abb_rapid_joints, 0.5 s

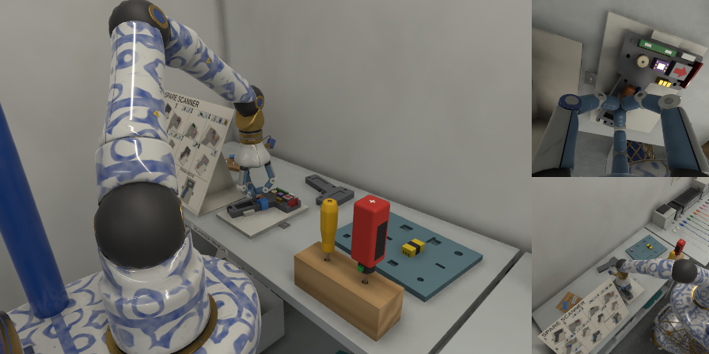R joints -64 44 -40 97 35 52 113, 455 289 852, -1 1 -100, -23 -97 0, 5, tips 0 -10 132, 9 5 132, -10 5 133. Torso joints 497. Base. Camera -70 -424 1303, 57 71 -42, 77 -64 -5
MoveAbsJ [-64.4,44.3,-40.1,97.0,35.4,52.2,113.0], vmax, fine, tool0;
g_MoveTo 5.3;
Set_thumb [0.0,-10.2,132.4];
Set_index [8.8,5.3,132.4];
Set_middle [-10.3,5.0,132.7];
Set_torso [497.3];
Set_base [0.0,0.0,0.0];

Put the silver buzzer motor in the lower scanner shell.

MoveAbsJ [-64.2,44.6,-39.7,97.5,35.8,51.4,112.7], vmax, fine, tool0;
g_MoveTo 0.0;
Set_thumb [0.0,-7.7,130.9];
Set_index [4.2,3.1,129.3];
Set_middle [-5.0,1.6,129.3];
